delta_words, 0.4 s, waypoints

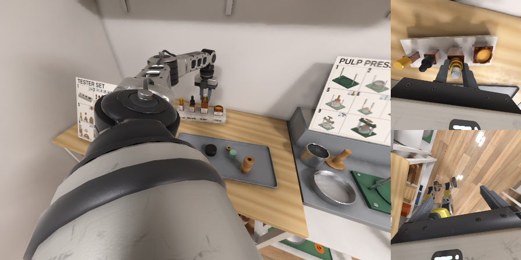R 338 156 -246, 0 100 0, 38 0 -93, 110. L 55 387 669, 0 100 1, 92 0 -38, 30. Base. Head 68 43. Camera 518, 0 69 73, 100 0 0

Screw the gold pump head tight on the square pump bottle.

R right 0 L right 0 tipaway 0 open 16 B500500500 E500500
